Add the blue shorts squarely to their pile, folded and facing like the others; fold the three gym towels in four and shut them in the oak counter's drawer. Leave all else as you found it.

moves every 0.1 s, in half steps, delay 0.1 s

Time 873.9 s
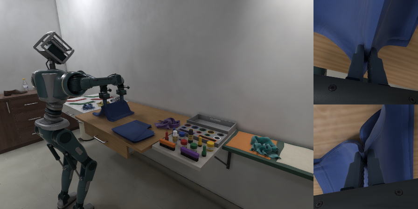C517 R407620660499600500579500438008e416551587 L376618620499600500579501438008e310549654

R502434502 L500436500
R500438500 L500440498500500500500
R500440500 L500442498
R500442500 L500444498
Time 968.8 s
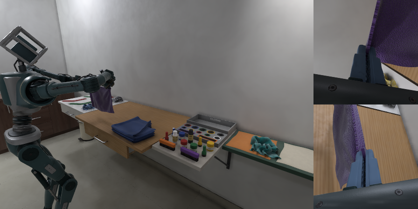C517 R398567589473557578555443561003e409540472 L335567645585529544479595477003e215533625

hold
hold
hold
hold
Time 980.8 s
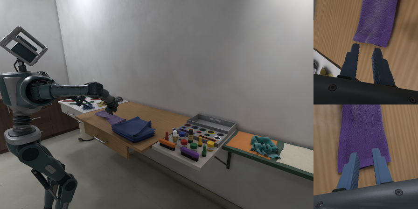C517 R402623587487572568558450565022e410552483 L331622645573560531458577452022e229547632

L498486500e496492497
R500500502
hold
R498500500498500500500
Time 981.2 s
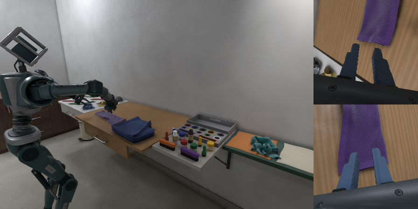C517 R401620588487573567558450565022e410549483 L330618645573561531457577452022e227544631

R496504499488504500500
R494508499478510501503
R494510499472514500500
R496514499470514498500
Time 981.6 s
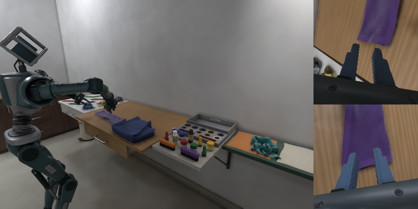C517 R400621588489580560561458567025e409546486 L330618645573560531457577452022e227544631

R496516497472512498500
R494516497472512500500
R494518497472512500500
R494520497470512498504
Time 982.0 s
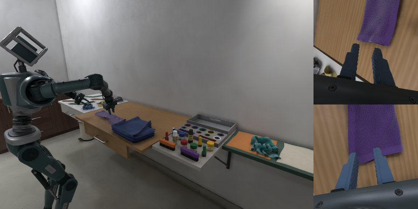C517 R399624587495591542567472569025e407541496 L330618645573560531457577452022e227544631

R497522495470514498500
R497522495472514500500
R499524494472512500500
R499524494472512500503
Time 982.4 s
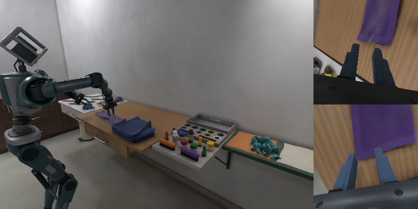C517 R399629586499598521574487566029e404540507 L330618645573560531457577452022e227544631

R497524493472512500500
R497524493474512500500
R499526496482508499500
R500530498
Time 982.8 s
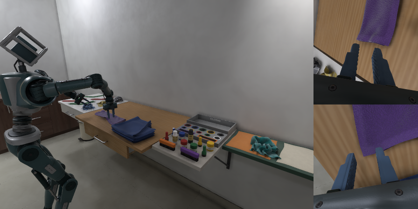C517 R398634585499600501579500561032e400543517 L330618645573560531457577452022e227544631

R500532500
R500536500e502532500
R502540502
R502540500 L500500500
